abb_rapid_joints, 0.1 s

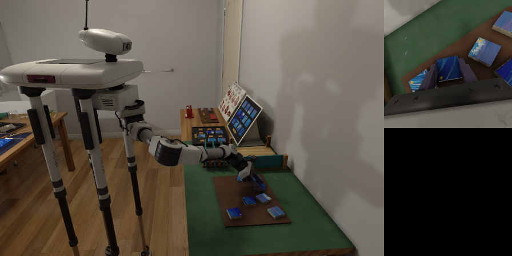R joints 48 90 -109 105 -143 59 85, 877 7 23, 71 -8 -70, -11 -99 0, 49. Torso joints 673. Base. Camera 781 -1004 725, -21 90 -38, 97 22 -2
MoveAbsJ [47.8,90.4,-108.7,104.7,-142.8,59.0,85.5], vmax, fine, tool0;
g_MoveTo 49.1;
Set_torso [673.0];
Set_base [0.0,0.0,0.0];

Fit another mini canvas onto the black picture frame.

MoveAbsJ [47.9,91.0,-108.1,105.1,-142.1,59.2,85.2], vmax, fine, tool0;
g_MoveTo 39.1;
Set_base [0.1,0.0,0.0];
